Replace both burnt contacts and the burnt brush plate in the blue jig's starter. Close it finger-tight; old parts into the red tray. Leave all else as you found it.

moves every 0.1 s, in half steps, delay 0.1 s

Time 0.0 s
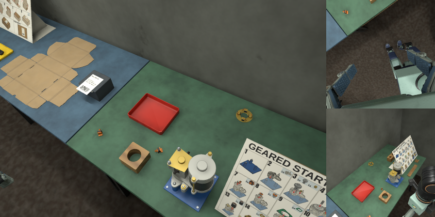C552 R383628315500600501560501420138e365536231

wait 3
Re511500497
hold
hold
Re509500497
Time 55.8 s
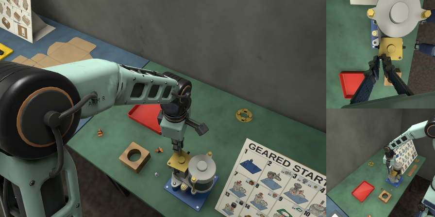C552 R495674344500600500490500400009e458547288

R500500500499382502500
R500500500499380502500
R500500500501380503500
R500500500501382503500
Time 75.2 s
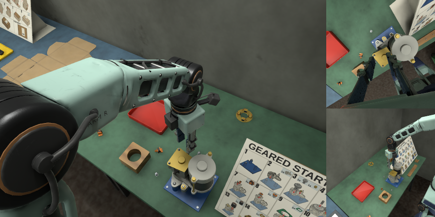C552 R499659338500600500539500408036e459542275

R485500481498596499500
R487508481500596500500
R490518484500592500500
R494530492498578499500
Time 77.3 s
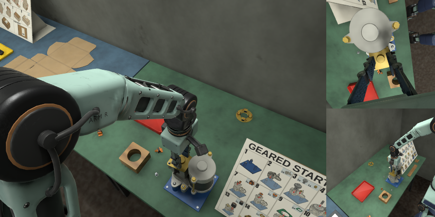C552 R496674334500600500442500419027e459544282

hold
hold
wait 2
R500500500500500500490
hold
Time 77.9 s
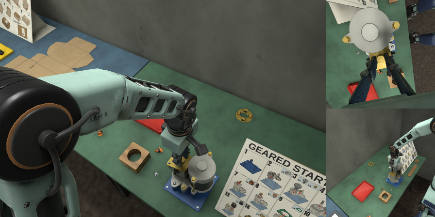C552 R496674334500600500442500418023e459544282

hold
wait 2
R500490500
R502480501
R504472508500502500500
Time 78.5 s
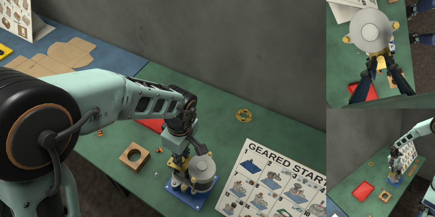C552 R496674334500600500442500418023e459544282

R510472520
R527472548501506498500
R539476569500508500500
R550484581500510500500
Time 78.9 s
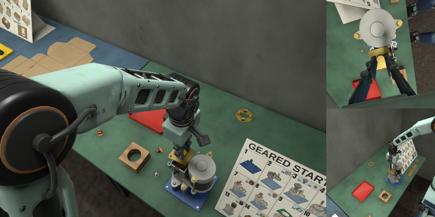C552 R500667341500600500439500420023e460546286

R559500580500512500500
R564532556501514498500
R568564530503514499500
R567590507503512499500
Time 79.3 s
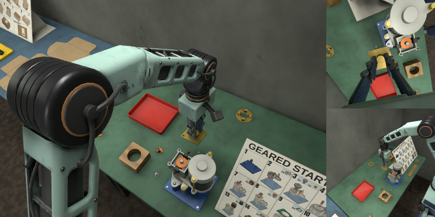C552 R513670356500600499432499426023e468556300

R567602494503512499500
R566608490503512499500
R564606491503512499500
R553596492503510499500
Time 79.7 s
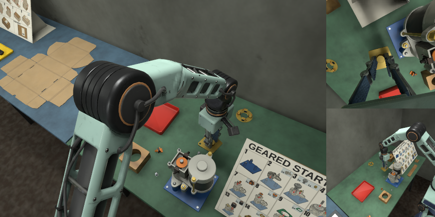C552 R528692355499600499426499433023e480570309

R540582492501508498500
R521556494
R505538497
R500524500
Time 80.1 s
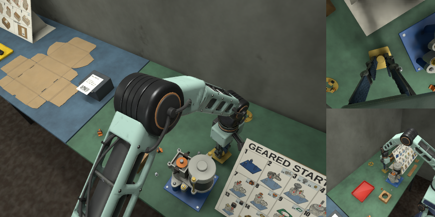C552 R535708354500600500423500436023e486579313

R500514500
hold
hold
hold
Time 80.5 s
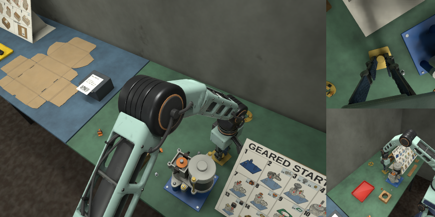C552 R535711354500600500423500436023e486580314

hold
R498502499
hold
hold
R498502499500500500513
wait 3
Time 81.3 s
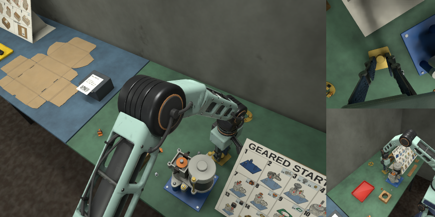C552 R535711354500600500423500436036e486580314

hold
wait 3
R498484499
R494466500500500500480
R476440503500496500500
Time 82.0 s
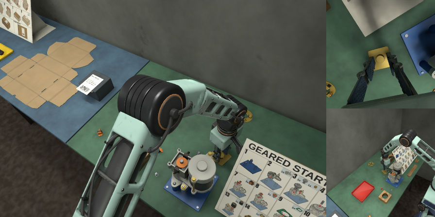C552 R534709354500600500423500436036e485578313

R456420507500492500500
R439400508500488500500
R431392507500488500500
R429388507497488501500
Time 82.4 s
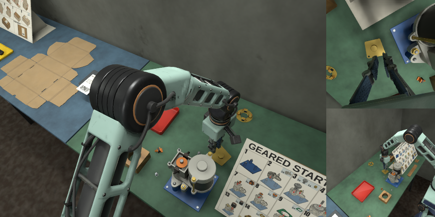C552 R524690355501600501427501431016e473563305

R426392502497486501500
R428412475497486501500
R429436446497486501500
R435464420499488502500
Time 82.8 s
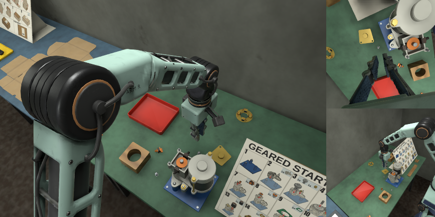C552 R508669352500600501434501425016e461549292

R444488411499488502500
R460506426497490501500
R473518452497494501500
R488528479497496501500
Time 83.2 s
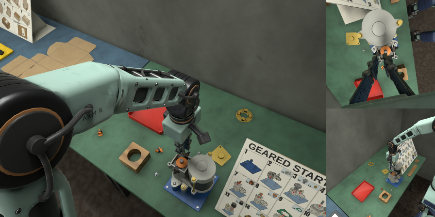C552 R497667336500600501441501420016e457543279

R497534495
R500522500
hold
hold
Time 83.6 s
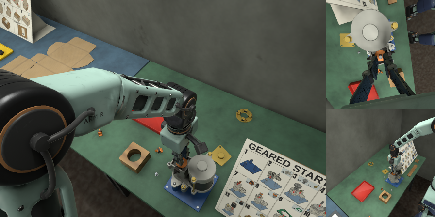C552 R496673334500600500442500419016e458544281

R500500500
R502502501
R502510501
R502520501
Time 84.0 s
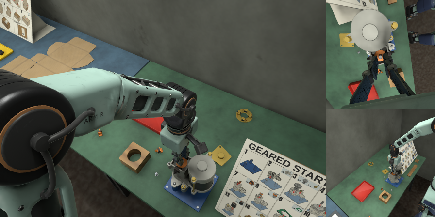C552 R496673334500600500442500419016e458544282

R500522500
R500518500
R500510500
R500504500
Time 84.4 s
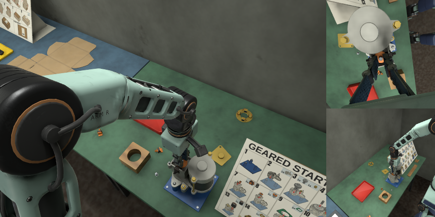C552 R496677334500600500442500419016e459545284

hold
hold
R500500500500500500491
hold
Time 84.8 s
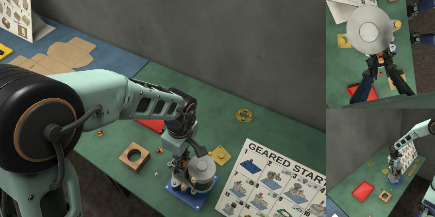C552 R496677334500600500442500419016e459545285

hold
hold
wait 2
R500484500
R500466500
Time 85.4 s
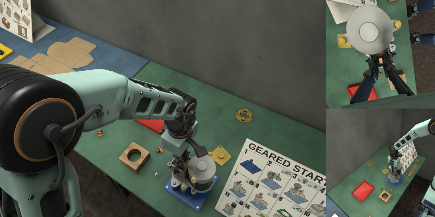C552 R496677334500600500442500419011e459545284

R500446500
R500432500
R502420501
R503416503
